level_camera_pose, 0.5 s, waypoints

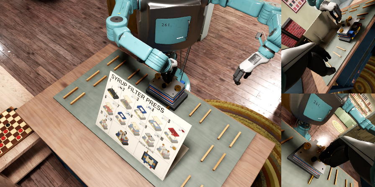R 98 824 729, 0 100 0, 67 0 74, 12, tips 14 33 124, 23 60 125, 6 60 126. L 419 802 691, 0 100 0, 87 0 50, 34, tips 15 -22 124, 21 -71 125, 4 -71 125. Base. Camera 1012, -3 79 61, 100 3 0
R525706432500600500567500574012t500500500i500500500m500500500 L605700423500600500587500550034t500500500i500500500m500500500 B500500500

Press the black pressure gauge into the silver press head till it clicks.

R523706433502600501566498575000t503527489i498487495m500484492
